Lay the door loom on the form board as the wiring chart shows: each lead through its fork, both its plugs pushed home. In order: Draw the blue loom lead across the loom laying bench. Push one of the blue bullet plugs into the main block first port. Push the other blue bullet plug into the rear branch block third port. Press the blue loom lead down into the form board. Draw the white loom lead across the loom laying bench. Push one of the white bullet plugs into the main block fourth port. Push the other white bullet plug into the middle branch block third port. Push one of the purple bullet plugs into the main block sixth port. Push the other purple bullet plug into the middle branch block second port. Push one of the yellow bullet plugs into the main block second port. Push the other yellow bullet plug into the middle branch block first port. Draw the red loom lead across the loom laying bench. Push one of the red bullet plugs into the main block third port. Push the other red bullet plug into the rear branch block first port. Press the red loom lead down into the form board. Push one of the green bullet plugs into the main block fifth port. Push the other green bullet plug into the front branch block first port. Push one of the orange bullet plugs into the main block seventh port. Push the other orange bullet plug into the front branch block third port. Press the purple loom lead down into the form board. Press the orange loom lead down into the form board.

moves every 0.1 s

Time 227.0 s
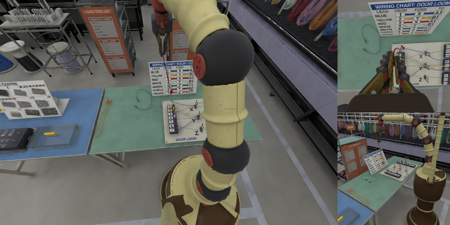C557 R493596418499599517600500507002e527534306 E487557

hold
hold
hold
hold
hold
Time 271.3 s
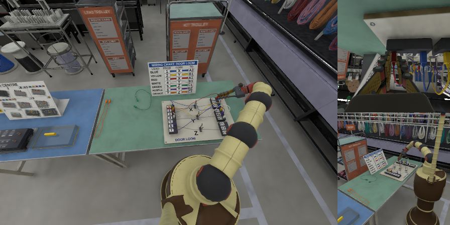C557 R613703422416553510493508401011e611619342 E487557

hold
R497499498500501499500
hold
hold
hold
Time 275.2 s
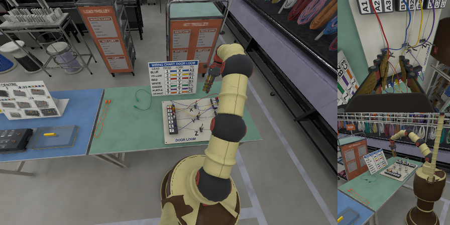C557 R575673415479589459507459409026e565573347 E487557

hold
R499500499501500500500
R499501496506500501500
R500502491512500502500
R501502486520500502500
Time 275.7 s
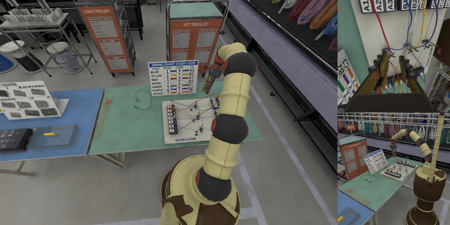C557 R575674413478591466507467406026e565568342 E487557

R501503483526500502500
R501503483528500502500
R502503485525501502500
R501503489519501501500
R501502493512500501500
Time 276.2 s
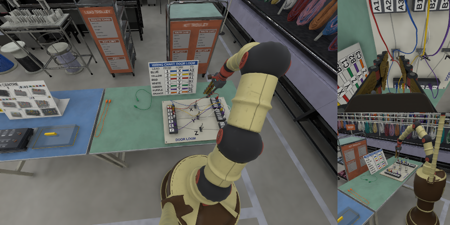C557 R576677408475597506507508401026e565548323 E487557

R500500497506500500500
R500499499502500500500
hold
hold
R495498500498497497500
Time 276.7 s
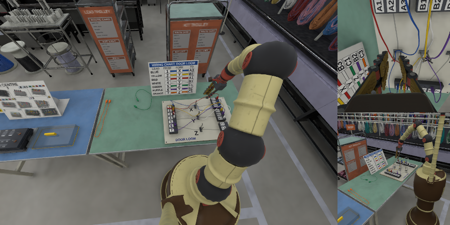C557 R576677407475596511507514401026e565547320 E487557

R491500503496494494500
R485505508494490489500
R482512510493488485500
R485520508495490485500
R492525503498495489500
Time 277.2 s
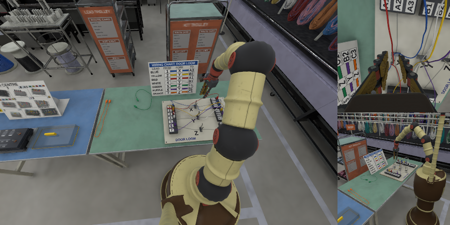C557 R570682410492600499524501403026e557551327 E487557

R498524498501498493500
R500520497502500496500
R500514498501500498500
R499509499
R499504500
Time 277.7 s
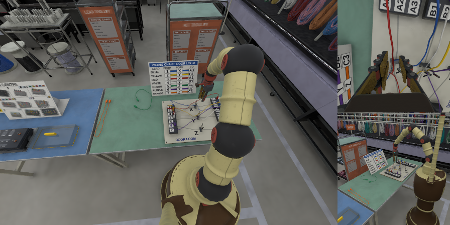C557 R569693411500600499525500403026e556555332 E487557

hold
Re499498506
hold
hold
hold
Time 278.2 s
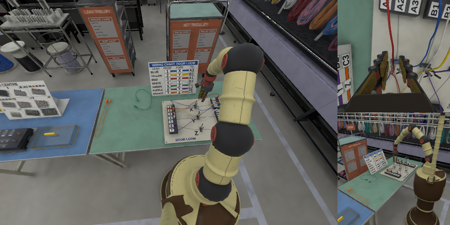C557 R569693411500600500525500403026e556555332 E487557

hold
hold
hold
R500498499
hold
hold
hold
R499498499500500500474
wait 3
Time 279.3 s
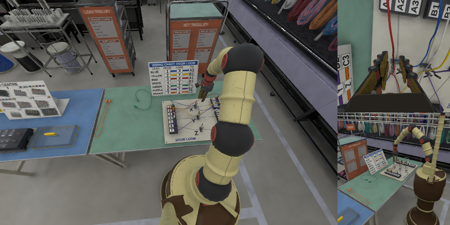C557 R570693411499600499525500403025e556555332 E487557

hold
hold
hold
hold
hold
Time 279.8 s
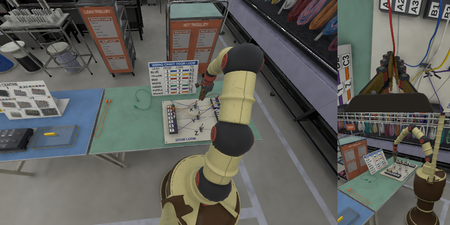C557 R570693411499600499525500403002e556555332 E487557

hold
R500502498
R500507498501500499500
R500514497
R500518497
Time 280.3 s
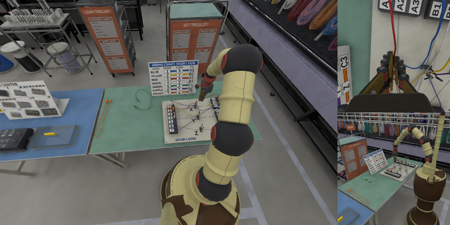C557 R570696410500600500525500403001e556556333 E487557

R501521497
R503521497
R506520497
R509517498
R514512500
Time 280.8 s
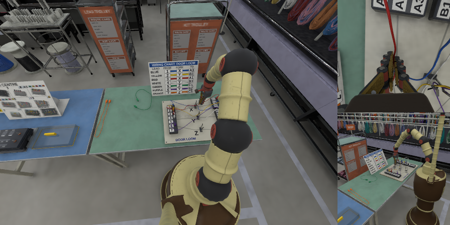C557 R572707410500600500526500403001e558562338 E487557

R517507501
R520501503
R520499504
R520495504
R520492503
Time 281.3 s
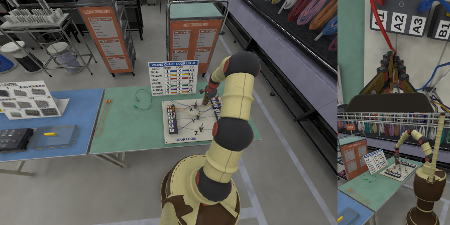C557 R582710411500600500526500403001e563565339 E487557

R520487503
R518486502
R517486503
R516489503
R512492502
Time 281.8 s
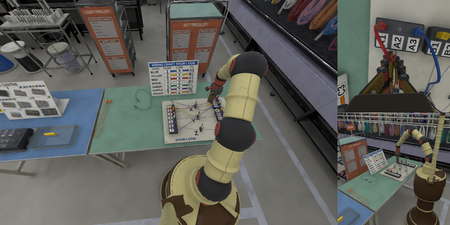C557 R592704413500600500526500403001e568565338 E487557

R508495501
R504496500
hold
hold
hold
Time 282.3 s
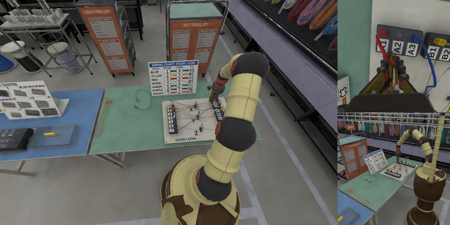C557 R594703414500600500525500403001e569565338 E487557

R499498498500500500540
R499498498500500500540
R500498499500500500540
R500498499500500500540
R499498499500500500540
hold
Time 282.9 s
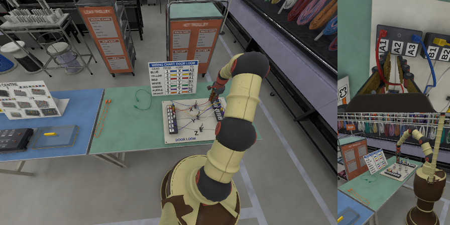C557 R594703414500600500525500403019e569565338 E487557

hold
hold
hold
hold
hold
R498491498
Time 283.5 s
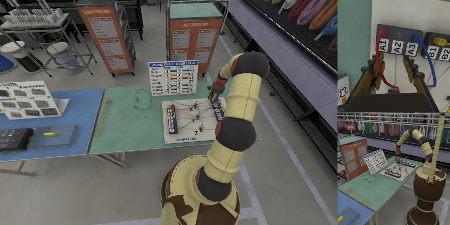C557 R594703414500600500526500403045e569565338 E487557

R496481498
R492468498
R488460498501500499474
R482456497
R478457497500500500500
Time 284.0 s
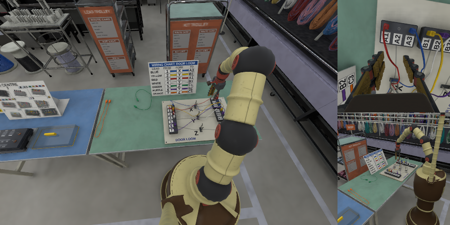C557 R589688413501600501525501403045e564556331 E487557

R472461497
R467468497
R460478496499498500500
R455488495499494500500
R451493495500489500500
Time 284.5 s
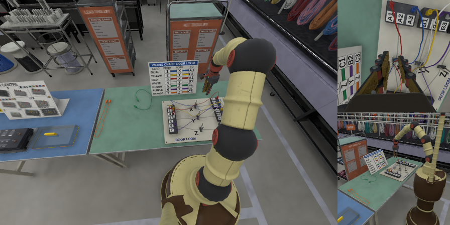C557 R572674412501600501529500404019e555548325 E487557

R449494496500485500500
R448494496500481499500
R448495495500477499500
R446495495501474499500
R445495496502471499500
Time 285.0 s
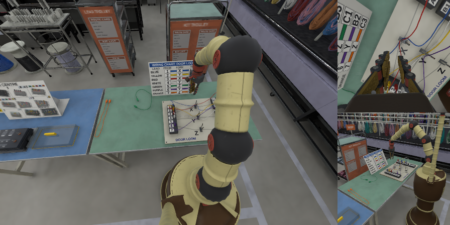C557 R546672411503600502561500420019e543545322 E487557

R444496496502469499500
R444497496502467499500
R442497496502466499500
R441497496503465499500
R439497496504465500500
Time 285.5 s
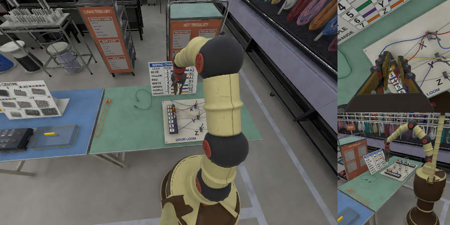C557 R516672410504600508595499468019e531543319 E487557

R439498495504465500500
R438499495504466501500
R438501496505467501500
R439505497506470502500
R442511497508472504500
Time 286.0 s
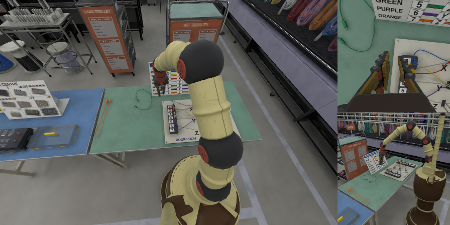C557 R484673409497599516597498526019e519545317 E487557

R446516497508474505500
R451520496509475506500
R454522497509477507500
R457524497508479507500
R460525498508481508500
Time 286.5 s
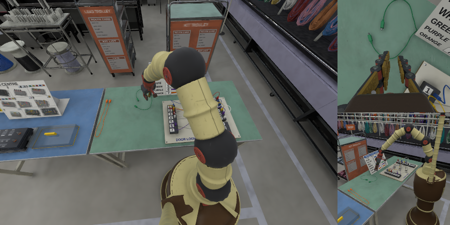C557 R458684408480595526577499564019e511550319 E487557

R462525498507482509500
R466526497507483509500e487523517
R468524498507483509500e488525518
R470524498506485509500
R472522498505486509500
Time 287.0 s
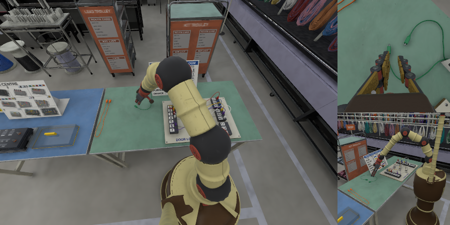C557 R439697407460588527554499584019e505561325 E487557

R479515499504489507500
R487508499502493506500
R495503500501497504500
hold
hold
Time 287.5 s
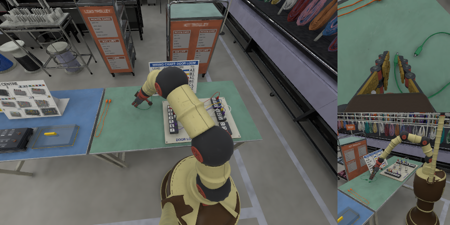C557 R432702407450583525544500590019e504569326 E487557

hold
hold
hold
R503499499
R504499500
hold
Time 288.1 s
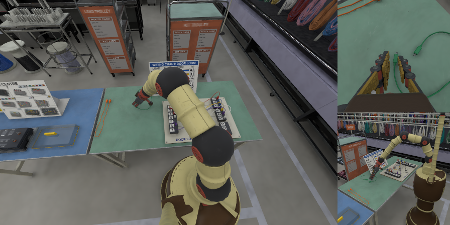C557 R433703407450583525544500590019e504569326 E487557

hold
hold
R500503499500507500500
R499508500500514500500
R499511499500517500500
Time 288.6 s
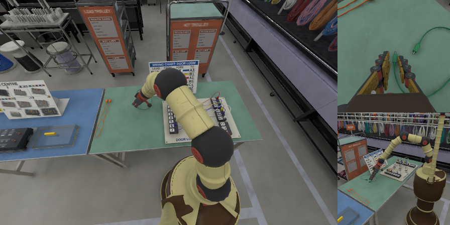C557 R432705408453583530555500584019e503570325 E487557

R499509500500516500500
R501505499500510500500
hold
R502498499
hold
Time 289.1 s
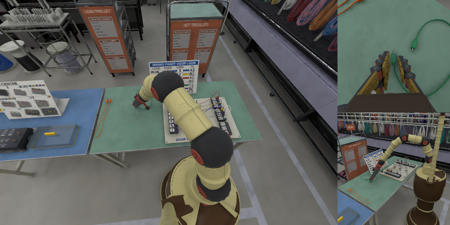C557 R432707408457583536564500577019e501571324 E487557

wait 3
R500498498
hold
hold
R502499499
hold
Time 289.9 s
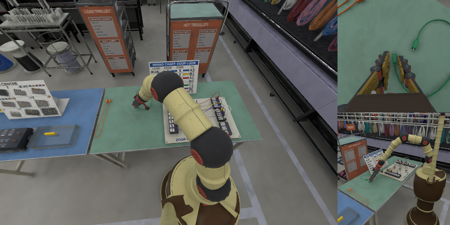C557 R432708408457583536564500577019e500571324 E487557

R502500500
R503502500500497501500
R503506500500496501500
R503509500
R502509499
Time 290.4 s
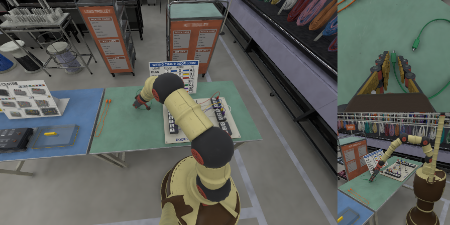C557 R432710408456583534561500579019e501574325 E487557

R501508499
R501504499
R502502499
hold
R502499499
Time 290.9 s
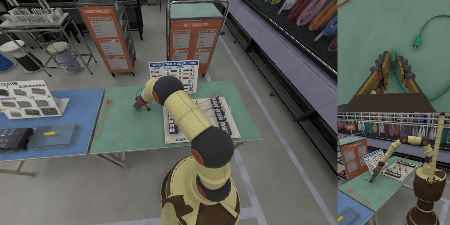C557 R433714408456583534561500579019e501577325 E487557

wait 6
R502499500
R502501500
R501503499
R501498499
hold
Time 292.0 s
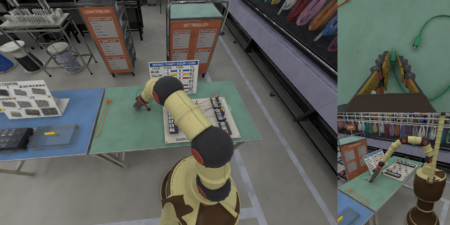C557 R432714409455583534561501579019e501578326 E487557

hold
hold
hold
hold
R501499499501500500481
R501500500
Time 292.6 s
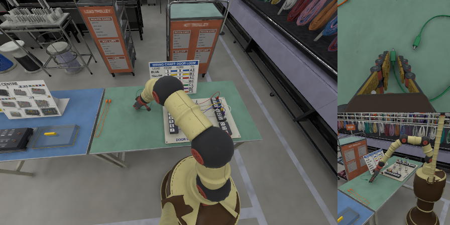C557 R433714408456583534561500579019e501577325 E487557

R501500500500500500500
hold
hold
hold
R501500499
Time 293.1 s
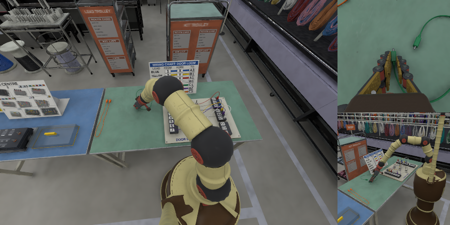C557 R432714409456583534561500579012e501578326 E487557

hold
hold
hold
R502499499500500500510
R501499499500500500507
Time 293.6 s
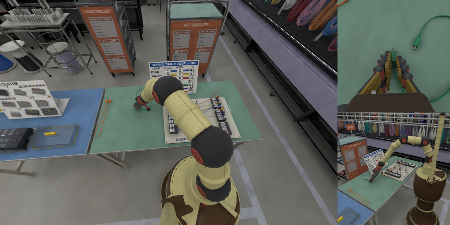C557 R432714409456583534561500579011e501578326 E487557

R501499500
R500500500
hold
R500501499
hold
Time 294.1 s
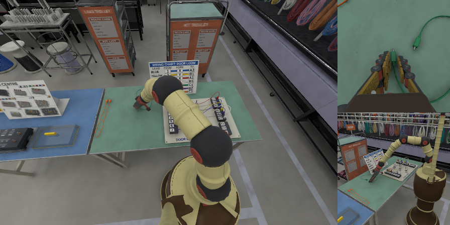C557 R432714409456583534561500579018e500578326 E487557

hold
hold
hold
R499502500501500501481
hold
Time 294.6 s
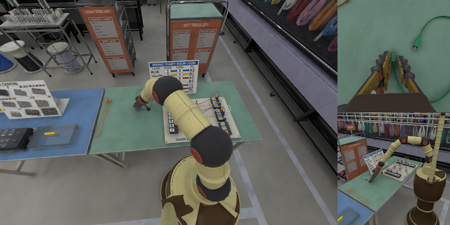C557 R431714409455583534561500579018e500578326 E487557

hold
hold
R500502500
hold
hold
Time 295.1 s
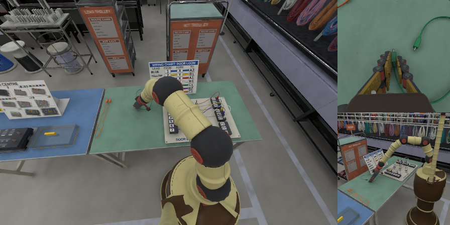C557 R431714409455582534561500579012e500578326 E487557

hold
R500495499498501497500
R500486499496502495500
R500478499495502493500
R502474498495502493500
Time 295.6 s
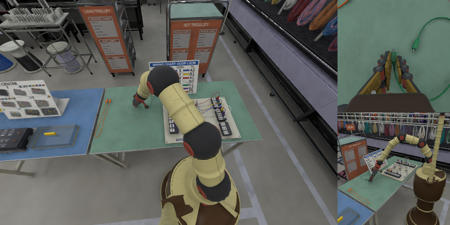C557 R432709409462587531563500578011e497570329 E487557

R503474497495503493500
R503473496494504493500
R500467492493506492500
R496460487492510491500
R491455479492514491500
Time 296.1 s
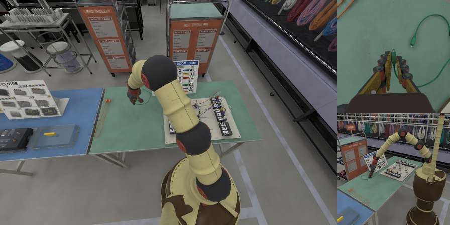C557 R430693405477594523571500570011e494559325 E487557

R488455471492516492500
R485455464492518493500
R484453461493521495500
R486450460494523496500
R490445460495525498500
